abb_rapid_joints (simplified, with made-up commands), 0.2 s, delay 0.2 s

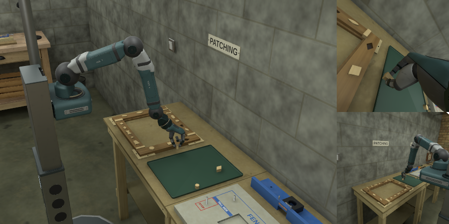R joints 25 61 108 -26 -7, 546 -216 66, -3 -7 -100, 94 -33 0, 4, tips 15 33 124, 16 60 125, 6 44 69. Torso joints 862. Base. Camera -216 -1594 1073, 41 79 -46, 89 -45 0
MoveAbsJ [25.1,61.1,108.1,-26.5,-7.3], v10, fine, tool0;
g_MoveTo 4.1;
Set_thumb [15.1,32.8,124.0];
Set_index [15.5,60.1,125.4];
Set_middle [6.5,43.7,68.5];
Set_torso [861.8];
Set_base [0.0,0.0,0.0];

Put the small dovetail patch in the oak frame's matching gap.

MoveAbsJ [15.6,63.5,99.1,-19.8,-5.1], v300, fine, tool0;
g_MoveTo 0.0;
Set_thumb [15.4,36.9,123.4];
Set_index [15.6,57.4,124.5];
Set_middle [6.3,43.5,68.8];
